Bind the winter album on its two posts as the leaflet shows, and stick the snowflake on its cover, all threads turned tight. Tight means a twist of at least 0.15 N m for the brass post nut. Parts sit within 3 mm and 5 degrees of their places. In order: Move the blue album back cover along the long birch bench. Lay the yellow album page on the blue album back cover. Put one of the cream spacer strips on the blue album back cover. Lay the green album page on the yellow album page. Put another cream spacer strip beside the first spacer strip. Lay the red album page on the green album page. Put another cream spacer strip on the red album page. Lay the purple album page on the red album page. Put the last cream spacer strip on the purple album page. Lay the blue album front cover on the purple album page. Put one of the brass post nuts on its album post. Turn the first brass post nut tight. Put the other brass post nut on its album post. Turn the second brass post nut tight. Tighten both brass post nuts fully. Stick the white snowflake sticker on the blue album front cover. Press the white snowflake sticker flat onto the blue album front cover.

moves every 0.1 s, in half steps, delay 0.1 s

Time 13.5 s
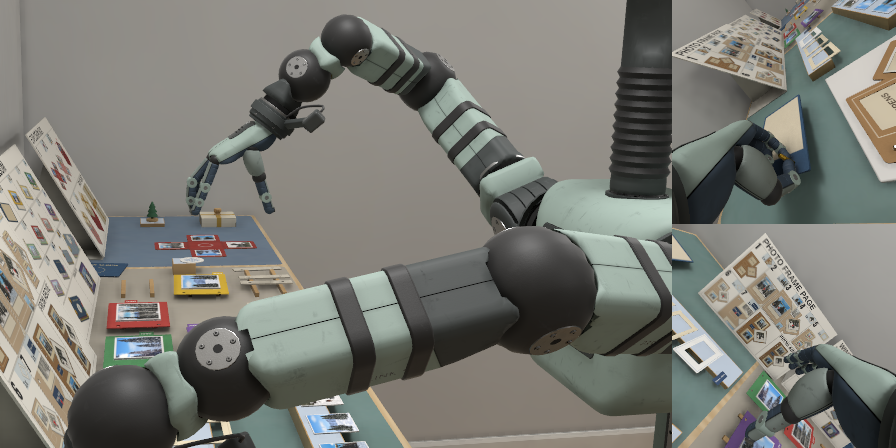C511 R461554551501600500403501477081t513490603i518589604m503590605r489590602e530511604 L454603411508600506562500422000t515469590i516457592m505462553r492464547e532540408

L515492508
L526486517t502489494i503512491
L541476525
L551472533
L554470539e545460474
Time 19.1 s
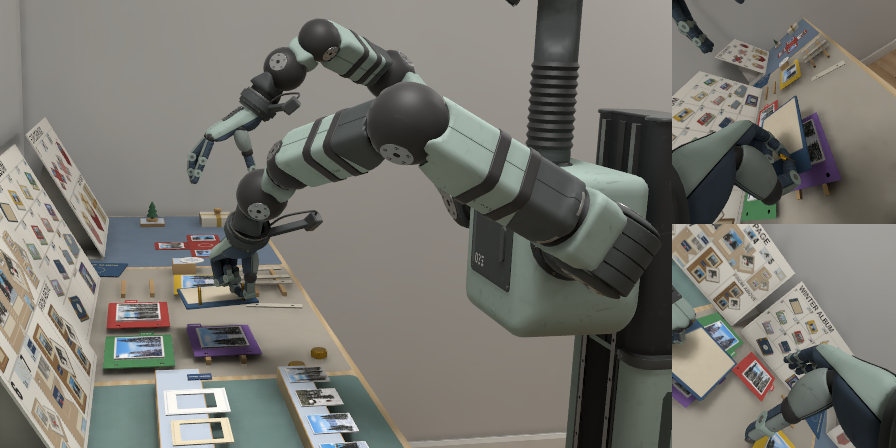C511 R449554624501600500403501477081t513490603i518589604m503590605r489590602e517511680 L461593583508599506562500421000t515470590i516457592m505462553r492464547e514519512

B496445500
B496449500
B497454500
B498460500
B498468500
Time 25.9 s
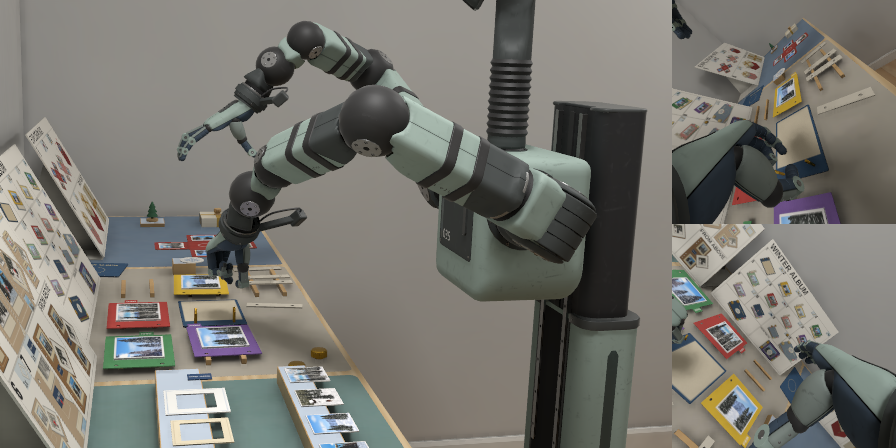C511 R444554661501600500403501477081t513469589i518610590m503611591r489611588e512511713 L456598611507600507565500424009t515476591i515445592m505463562r492466555e512519537

L530484391498468501500
L530484391498466501500
L530482391496466502500
L529482393496466502500e564492434
L529484393498466501500
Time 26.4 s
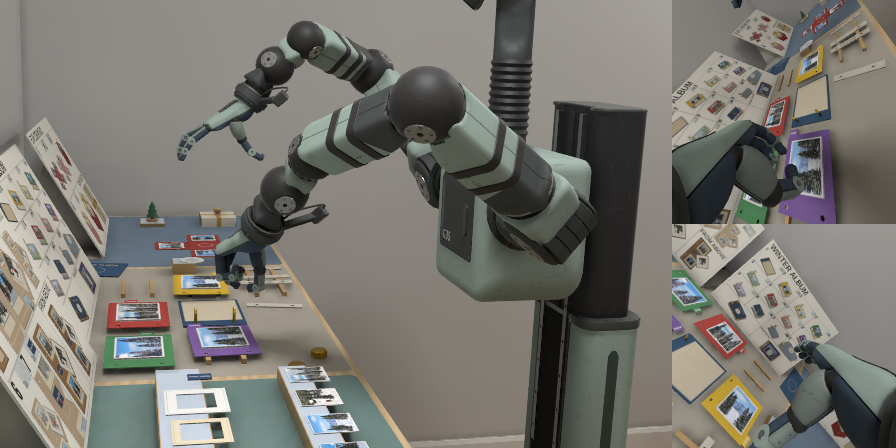C511 R444554661501600500403501477081t513469589i518610590m503611591r489611588e512511714 L463593583503600506584501446009t515476591i515445592m505463562r492466555e528514518

L528484391498466501500
L528484391497466499500
R502502499t500502503i500497502m500497502r500497502 L530484391496466500500
R499512503t500506506i500493505m500494505r500494505 L531484392496466500500
R496528506t500509508i500490508m500491508r500491507 L529482393497468499500
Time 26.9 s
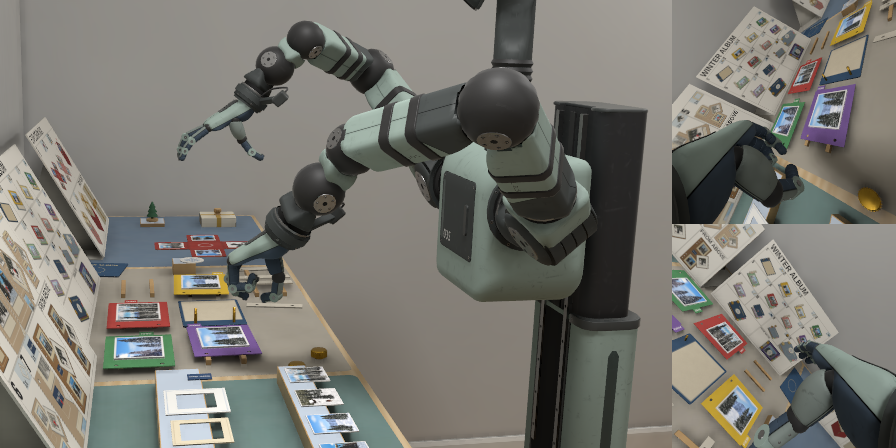C511 R444554661501600500403501477081t513470590i517609591m503609592r489609589e512512714 L470589555501600504597500475009t515476591i515445592m505463562r492466555e547515505

R492546511501502502500t500509507i500496504m500497503r500495504 L527482394497466499500e564522463
R486562513501504502500t500508504i500496502m500498500r500496503 L527484394496466500500
R484578517t500495496i500498501m500497501r500499501 L529484393496466500500
R481588520501504502500t500496498i500496503m500495504r500496503 L526484397496468500500
R481594520t500499499m500496503 L524486407497470499500e538532477
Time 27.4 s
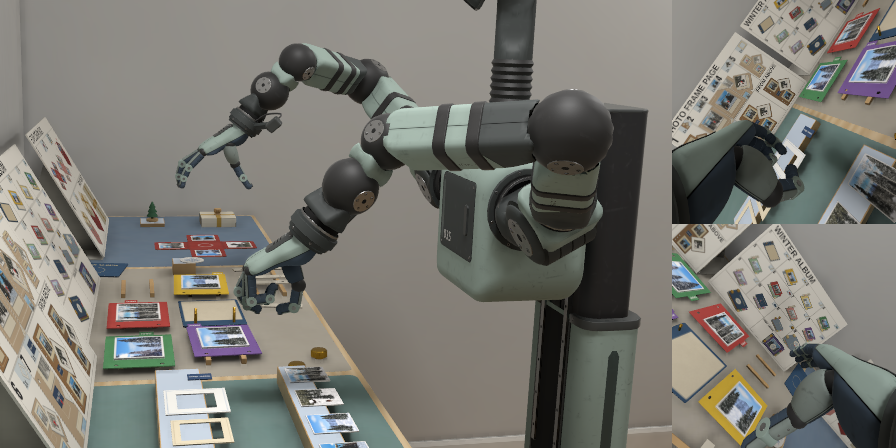C511 R440570664500600501402500479081t513477596i517600597m503602597r489602595e509520718 L477585526500600502600500505009t515476591i515445592m505463562r492466555e564521497

R481594520503504501500m500498502 L520488422497476499500e525538479
R481592520503504501500t500503502 L515490444497482499500e515532484
R482586518501504502500t500501501 L510494466497488499500e505520491
R485576516t500501501 L507496486
R491562513501502502500t500502501
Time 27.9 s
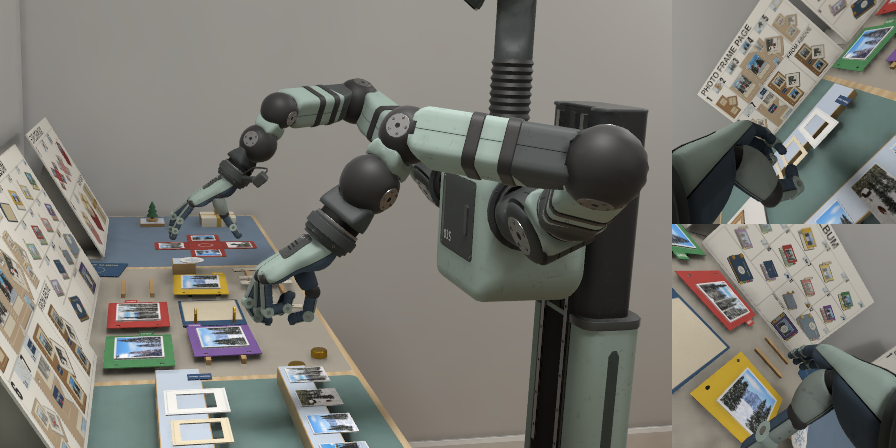C511 R435594669499600502402500482081t513479597i517598599m503599600r489599597e504529720 L481583511500600500597500522009t515476591i515445592m505463562r492466555e568529493

R495544507t500509504i500493502m500496501
R499528503t500501501i500500499m500499500
Ri500502499
hold
Rm500501500
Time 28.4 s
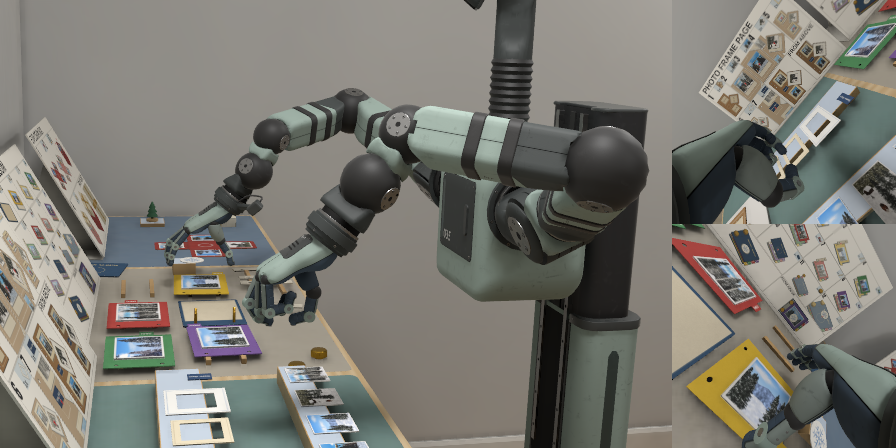C511 R433603670499600503401499483081t513481599i517598599m503598600r489599597e503532720 L481583510500600500597500522009t515476591i515445592m505463562r492466555e568529493

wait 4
R504498500 L501498502
hold
hold
R500498500 L503500501
hold
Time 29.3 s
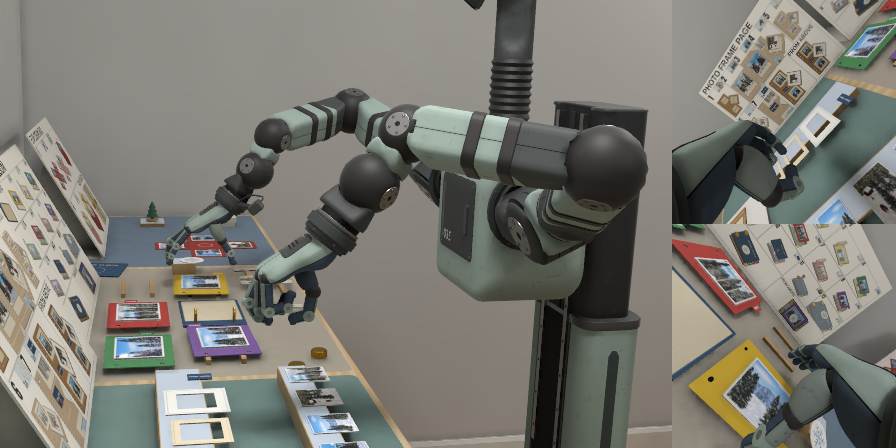C511 R434602670499600503401499483081t513481599i517598599m503599600r489599597e503532720 L481582511500600500597500522009t515476591i515445592m505463562r492466555e568528493

R502506499
R503516501
R503528501498498501500
R501536502
R500536500
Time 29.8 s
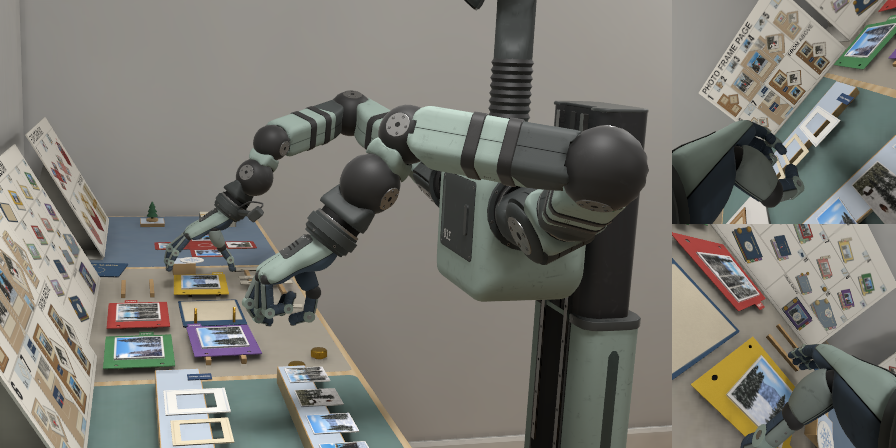C511 R433608670498600502402499482081t513481599i517598599m503599600r489599597e502534720 L481583511500600500597500522009t515476591i515445592m505463562r492466555e568528493

R502530499
R502524499
R503520501
R503512501
hold
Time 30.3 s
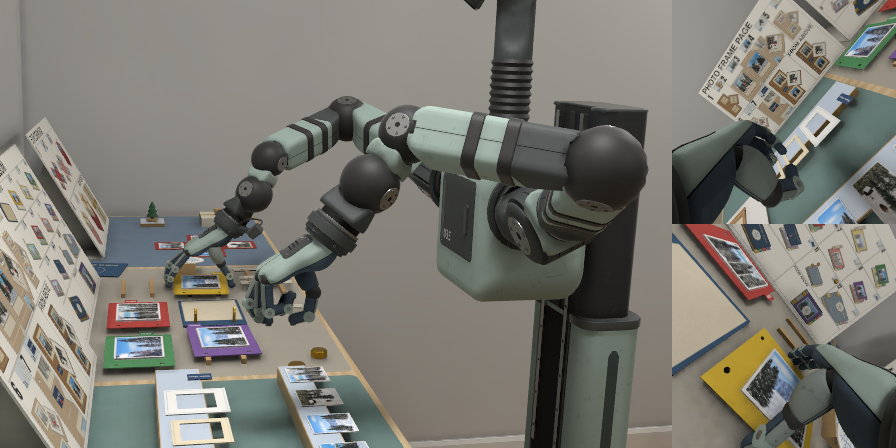C511 R433614670498600502402499482081t513481599i517598599m503599600r489599597e501536720 L481583511500600500597500522009t515476591i515445592m505463562r492466555e568528493

hold
Rt500502501i500499501m500499501
Rt500505503i500495503m500495503r500496503
Rt500505503i500494503
Rt500505502i500494504m500494503r500495503
Rt500506502i500498501m500499500r500494503
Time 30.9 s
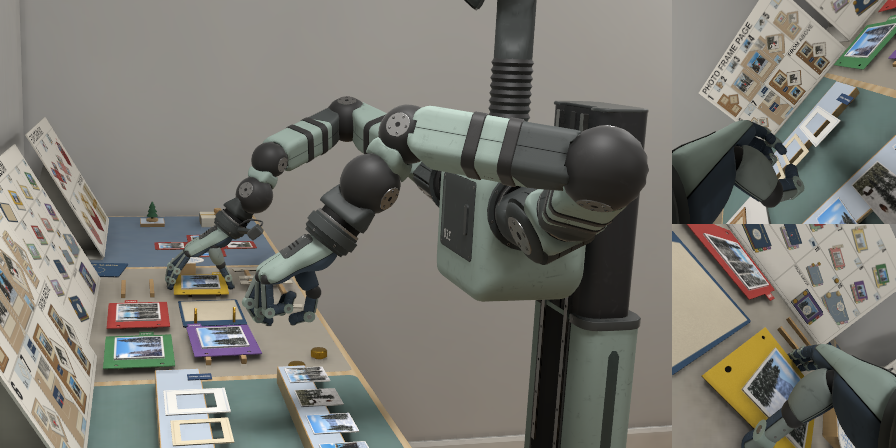C511 R433614670498600502402499482081t512483600i517595601m503595603r490595600e501536720 L481583511500600500597500522009t515476591i515445592m505463562r492466555e568528493

Rt500512504i500495502m500498500
Rt500519505i500491503m500496500r500497501
Rt500521505i500490503m500495501r500496501
Ri500489503
Rt501519504
hold
R501500502
R501496502
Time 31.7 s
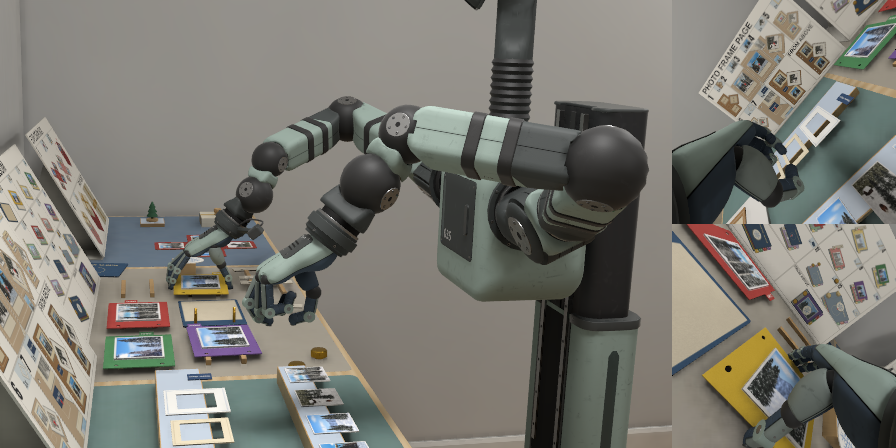C511 R433614670498600502402499482081t513486601i517594601m503594603r489594600e501536720 L481583511500600500597500522009t515476591i515445592m505463562r492466555e568528493

R500492500
R502488499
R502486499
R503486501t498518504
Re501504502
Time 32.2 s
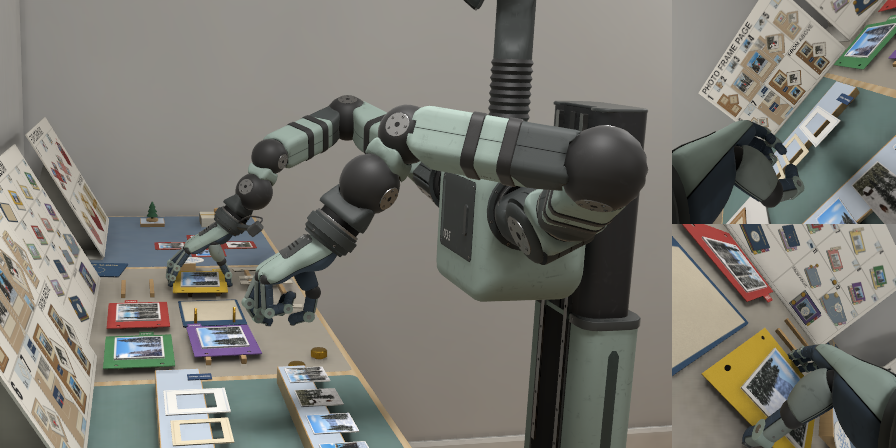C511 R433612670498600502402499482081t514486601i517594601m503594603r489594600e501535720 L481583511500600500597500522009t515476591i515445592m505463562r492466555e568528493

hold
hold
hold
R502484499
R503470496
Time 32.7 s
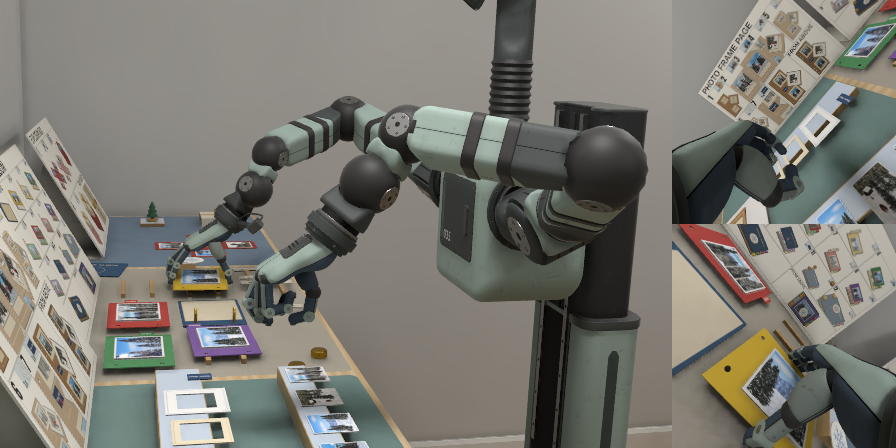C511 R433611670499600502402499482081t513486601i517594601m503594603r489594600e502535720 L481583511500600500597500522009t515476591i515445592m505463562r492466555e568529493

R507460486500498500500
R511460468
R518472440502496499500
R526488415502496499500
R530498401500494500500
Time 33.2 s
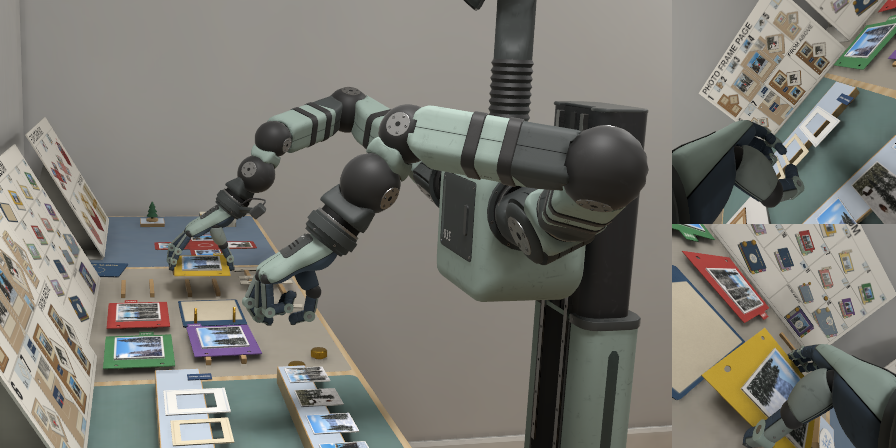C511 R436603661499600503402499480081t513486601i517594601m503594603r489594600e498528713 L481583511500600500597500522009t515476591i515445592m505463562r492466555e568529493

R530500399e456474430
R527500412500496500500
R523500427499496498500
R517506452
R510514475500498500500
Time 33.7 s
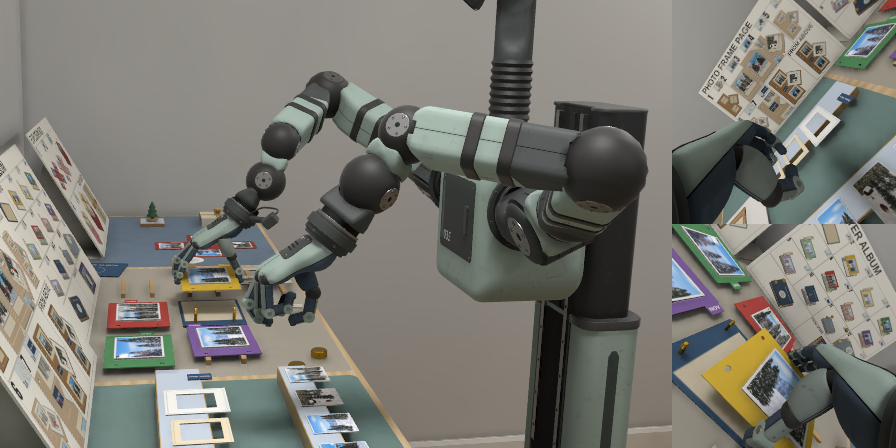C511 R442603638499600502403500476081t513486601i517594601m503594603r489594600e489522697 L481583511500600500597500522009t515476591i515445592m505463562r492466555e568529493

R505512491
hold
hold
hold
hold
R505500491498500501500
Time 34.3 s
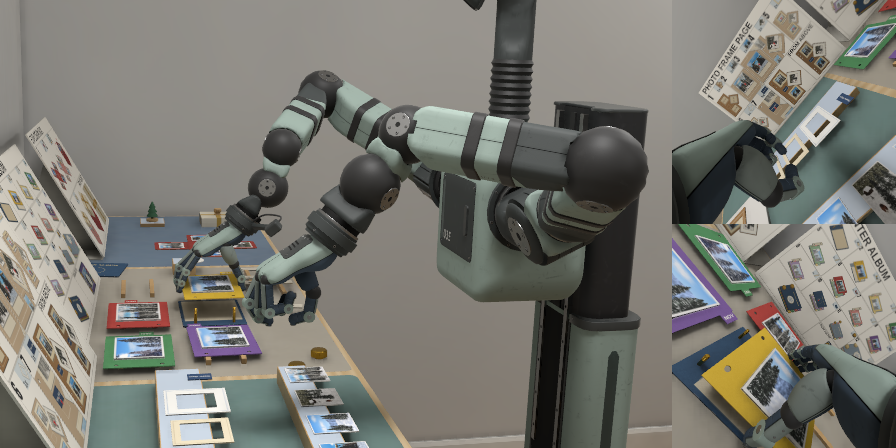C511 R443605636499600503403500476081t513486601i517594601m503594603r489594600e488522696 L481583511500600500597500522009t515476591i515445592m505463562r492466555e568529493

R506504480t498518504i500489504r501495502
R506508475499500503500
R505508478
R506508488
R504508498
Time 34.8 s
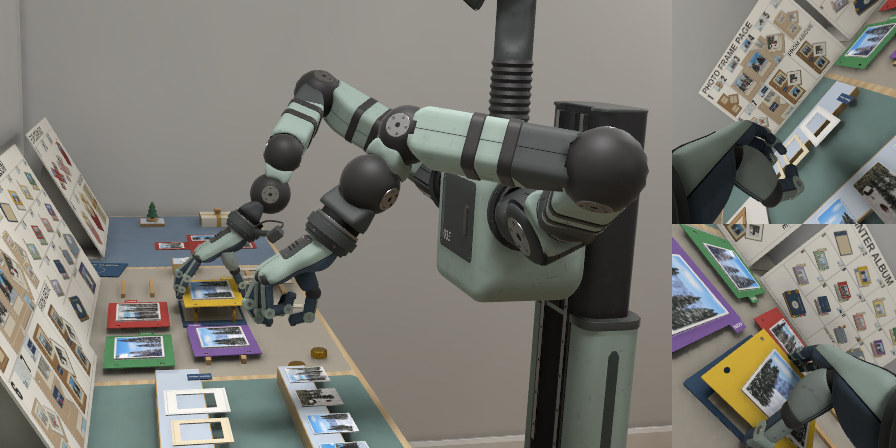C511 R444607630498600502403498476081t512486601i518594602m503594603r490594601e486522690 L481583510500600500597500522009t515476591i515445592m505463562r492466555e568529493

R501510502
R501510502
R501510502t500518504i499489503r500494502
R501508502
hold
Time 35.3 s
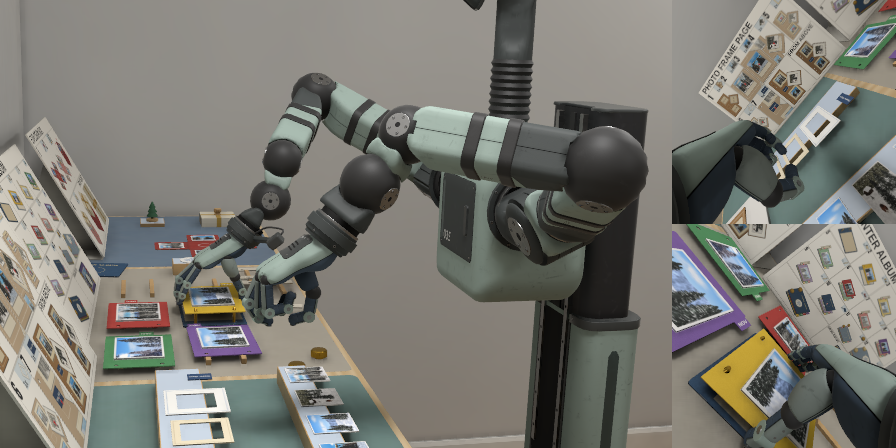C511 R444610630498600502403498476081t512486601i517594601m503594603r490594601e485524690 L481583511500600500597500522009t515476591i515445592m505463562r492466555e568529493

hold
R504500503
hold
R501500502
R501504502
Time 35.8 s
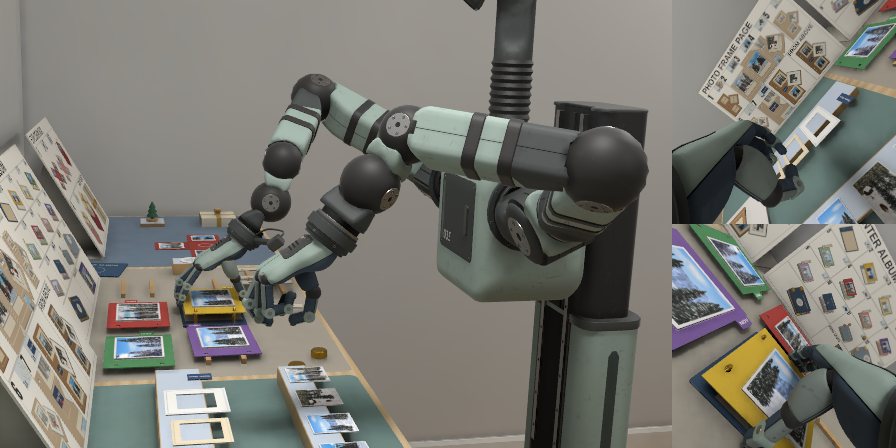C511 R444610631498600502403498476081t512486601i517594601m503594603r490594601e485524690 L481583511500600500597500522009t515476591i515445592m505463562r492466555e568529493

R501508502
R503510501
R503510501t500513504i500492503m500497501r500496501
R501508502t500504501i500497501m500499500r500499500
Rt500500499i500501500m500501500r500501500
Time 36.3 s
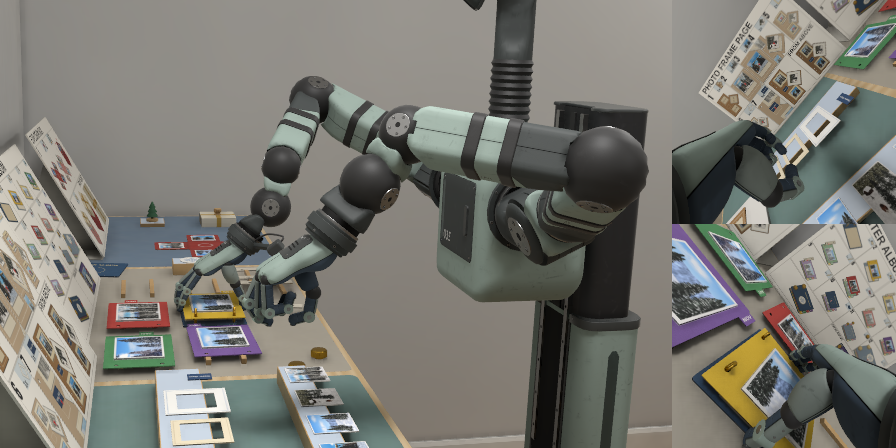C511 R444613631498600502403498476081t513485601i517594601m503593603r489594601e484525689 L481583511500600500597500522009t515476591i515445592m505463562r492466555e568529493

Ri500501499m500501499r500501500
R503498501t499499499m500501499r500501499
Ri500501499m500501499r500501499
Rt499497499i500503498m500503498r500503498
Rt498496498i500503498m500503498
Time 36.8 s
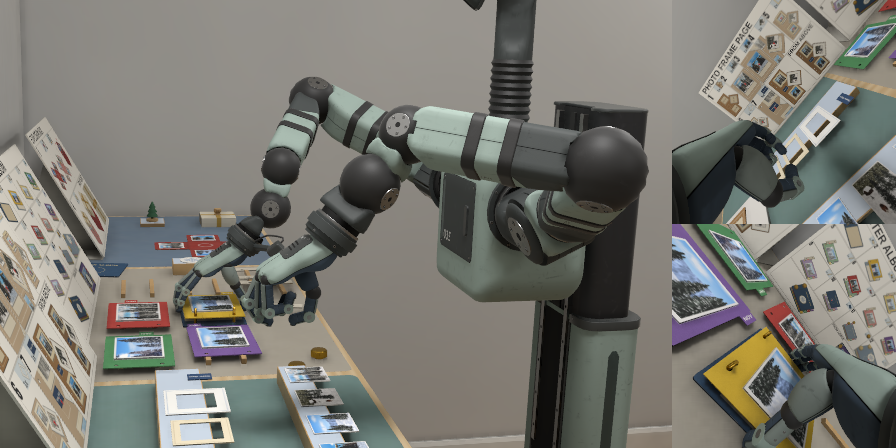C511 R444613631498600502403498476081t512482599i517598599m503597601r489597599e484525689 L481583511500600500597500522009t515476591i515445592m505463562r492466555e568529493

hold
Rt501498499i501500500r500503498
R501496502m500501500r500502498
R501486502
R501472502
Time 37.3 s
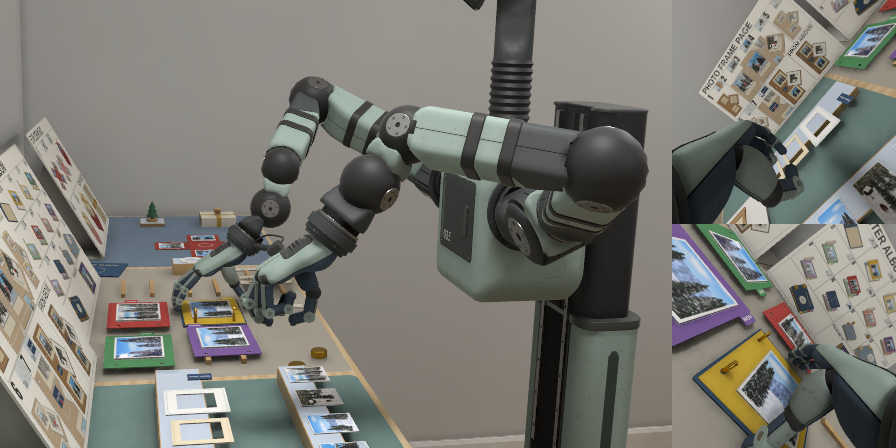C511 R444612631498600502403498476081t512480598i518598599m503599600r489600597e484525690 L481583511500600500597500522009t515476591i515445592m505463562r492466555e568529493

R503454501
R503442501e515476508
R503448501
R503462501
R501480502
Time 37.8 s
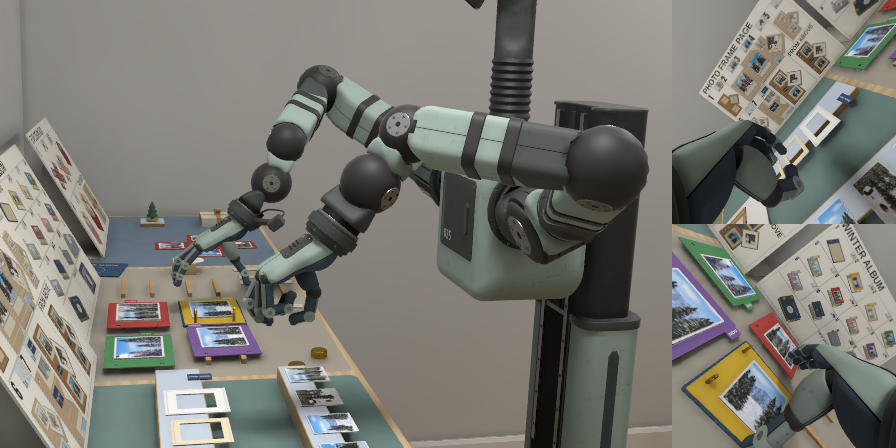C511 R444600631498600502403498476081t513480598i518598599m503599600r489600596e488519692 L481583511500600500597500522009t515476591i515445592m505463562r492466555e568528493

hold
hold
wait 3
R504500503
hold
hold
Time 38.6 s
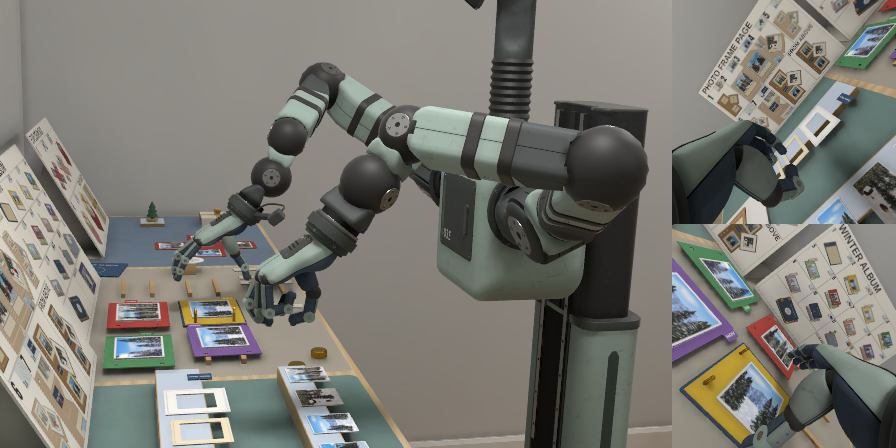C511 R444599631498600502403498476081t513480598i518598599m503599600r489600596e488519692 L481583511500600500597500522009t515476591i515445592m505463562r492466555e568528493

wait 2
Rt500502502i500498502m501499501r500492502
Rt500506503i501495504m501496502r500464502
Rt500508504i502492505m502493504r501439481
Rt500508504i502492504m502492504r502447463
Rr501471460
hold
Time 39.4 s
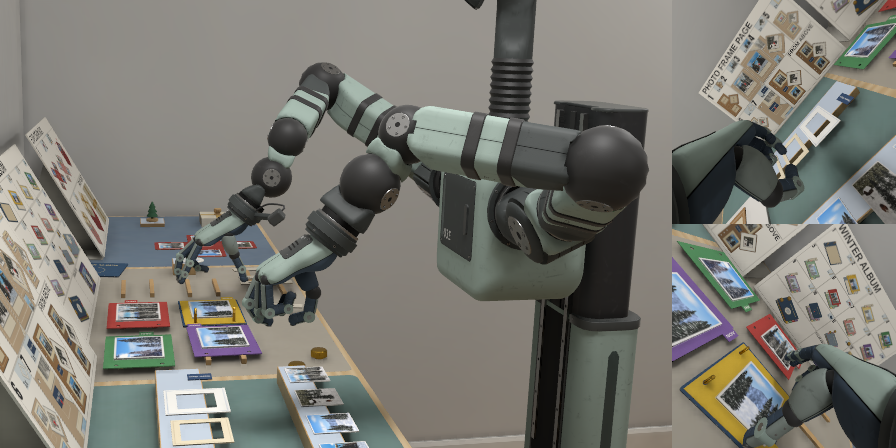C511 R444599631498600502403498476081t512488602i520590604m505591604r490537572e488519692 L481583511500600500597500522009t515476591i515445592m505463562r492466555e568528493

Rr501499494
Rr500500496
hold
Rt500505501i500497501m500498500
R503500505500498500500t500508501i500493501m500495500
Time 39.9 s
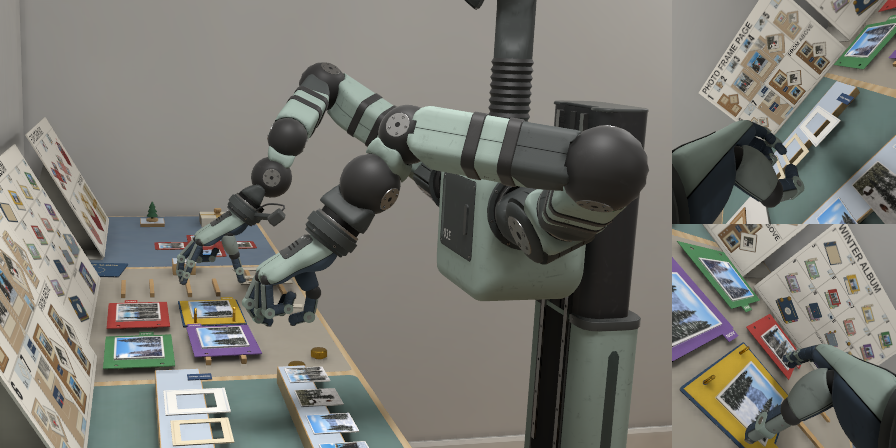C511 R444599631498600502403498476081t512490603i520589604m506590605r491534556e488519692 L481583511500600500597500522009t515476591i515445592m505463562r492466555e568528493

R505500511500492500500t500511501i500490501m500492500
R509498518500484500500t500511500i500490500m500490500
R513498527500476500500t500511500i500490500m500489500
R516498534500470500500t500511500i500490500m500489501
R517500541500464500500t500511500i500489500m500489500
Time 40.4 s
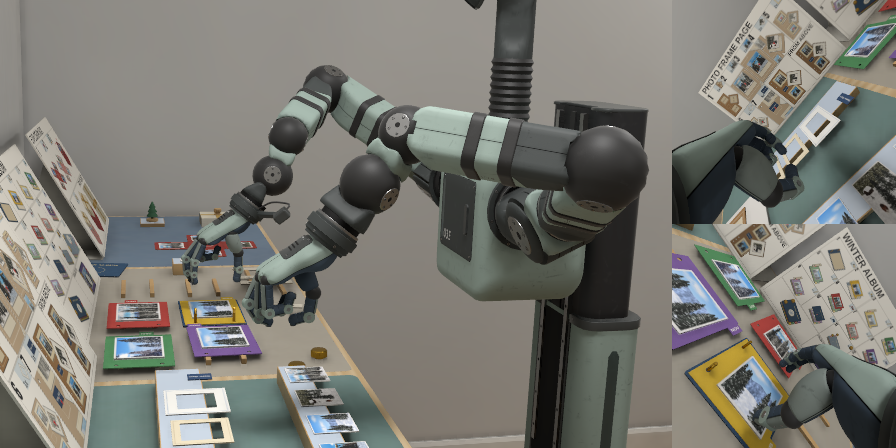C511 R446599635498600502407499463057t513506604i520574605m506576605r491534555e492522703 L481583511500600500597500522009t515476591i515445592m505463562r492466555e568528493

R518500542499462498500i500489500m500489500
R520500542499462498500i500495500m500489500
R520498542500462500500t500503500i500495500m500495500
R518498542500462500500t500503500m500496500
R518498542499460498500t500503500
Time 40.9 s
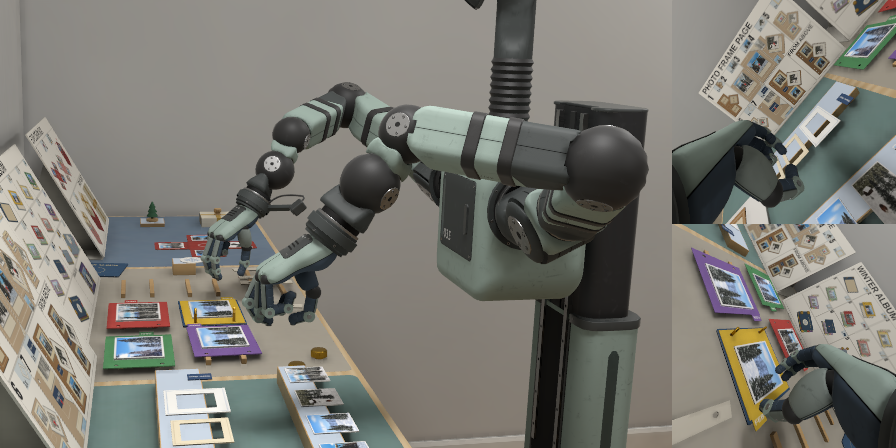C511 R451599645498600501425499434034t513515604i520562606m506562605r491534555e503532720 L481583511500600500597500522009t515476591i515445592m505463562r492466555e568528493

R518498542499460498500t500503500i500498500m500497500
R520500542502462499500t500499500i500499500m500499500
R520500542502462499500t500501500i500500499
R519498540502462499500i500501500
R519498540500462500500
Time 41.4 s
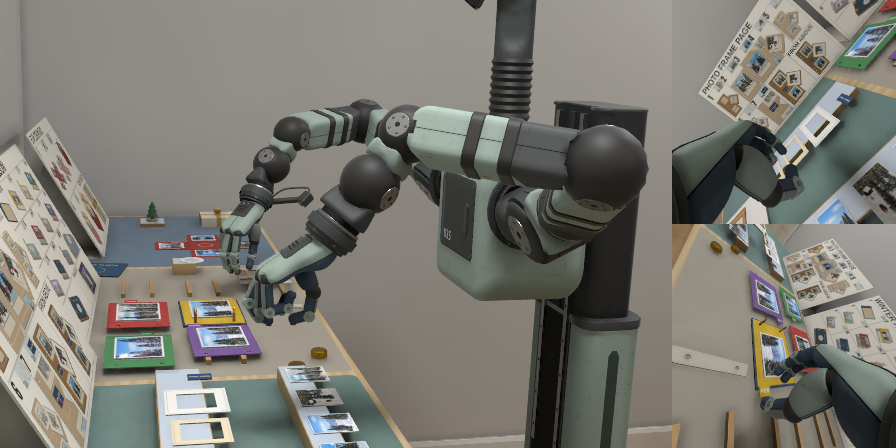C511 R455599656499600500453499412030t513517604i520560605m506560605r491534555e512539729 L481583511500600500597500522009t515476591i515445592m505463562r492466555e568528493

R519498540500460500500
R520500542501460497500i500499500
R520500542501462497500
R519498540502462499500e501502502
R519498540502462499500e495502498
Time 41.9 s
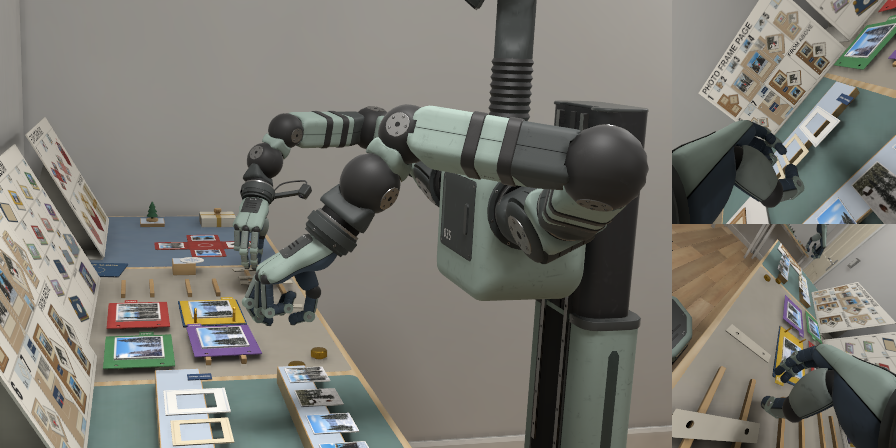C511 R460599667500600499486499401029t513518604i520560605m506560605r491534555e515542731 L481583511500600500597500522009t515476591i515445592m505463562r492466555e568528493

R519498540502462499500e493492495
R518498538500464500500
R516500534500468500500
R511508523502476499500
R507518514502486499500
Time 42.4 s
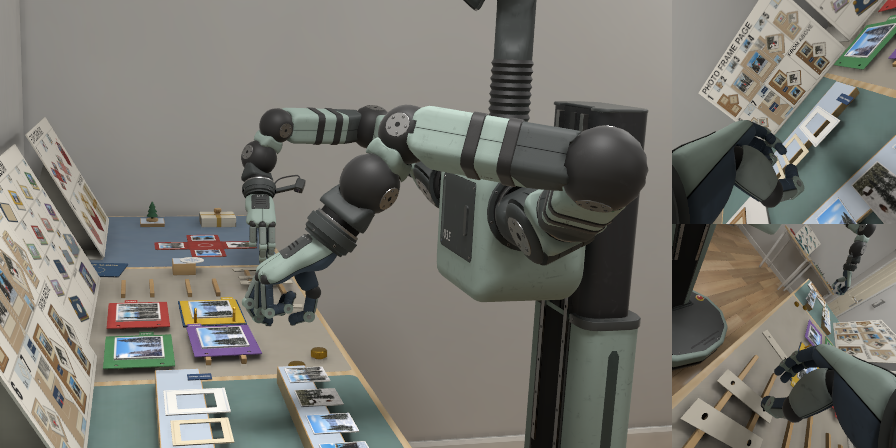C511 R464599676500600499518499402029t513518604i520560605m506560605r491534555e513539729 L481583511500600500597500522009t515476591i515445592m505463562r492466555e568529493

R505518506
hold
hold
hold
hold
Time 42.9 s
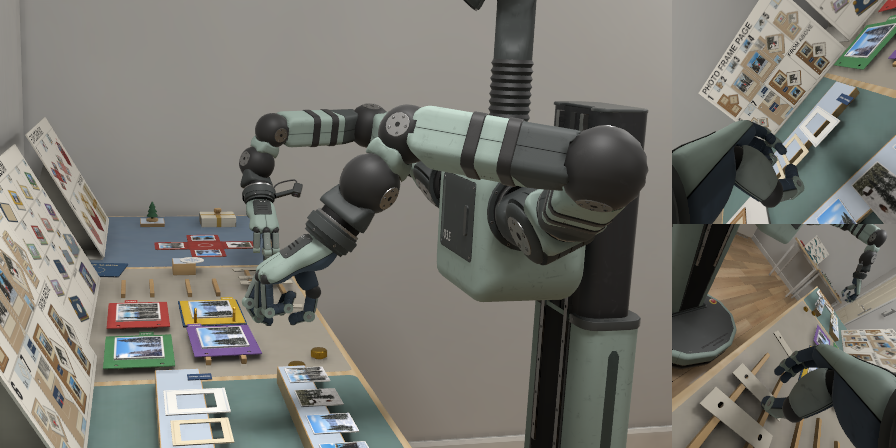C511 R465602678500600500521500402029t513518604i520560605m506560605r491534555e513540729 L481583511500600500597500522009t515476591i515445592m505463562r492466555e568529493

hold
R501498497
hold
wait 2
R500512500
R500524500501498502500
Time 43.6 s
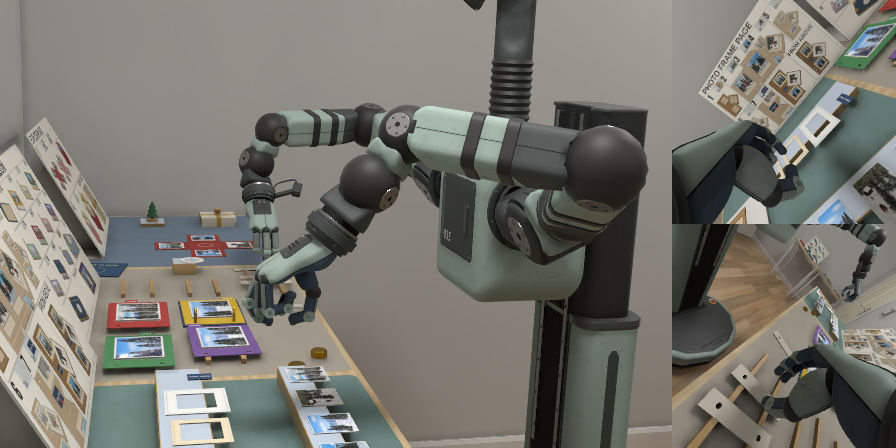C511 R464603677500600500521500402029t513518604i520560605m506560605r491534555e512540729 L481583511500600500597500522009t515476591i515445592m505463562r492466555e568529493

R500532500
R500536500
R500532500
R501524502
R503514501
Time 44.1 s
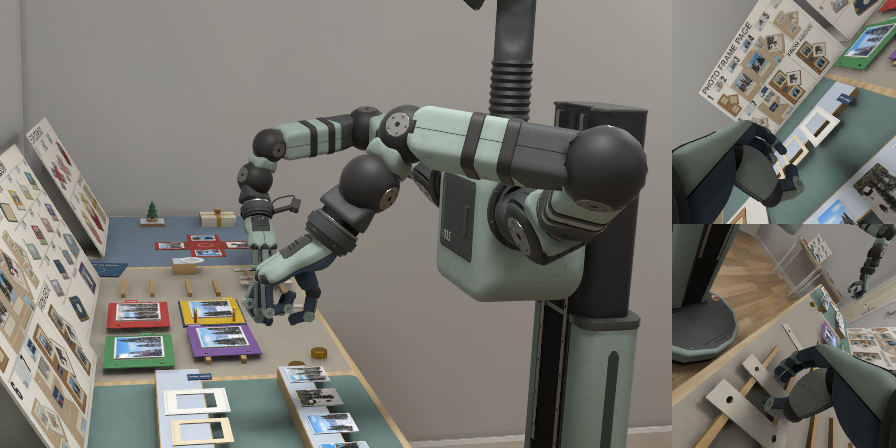C511 R464611677500600500522500403029t513518604i520560605m506560605r491534555e511541729 L481583511500600500597500522009t515476591i515445592m505463562r492466555e568529493

hold
hold
hold
Rt500503500i500496500m500496500
Rt500505500i500495500m500495500
Rt500505500i500495500m500495500
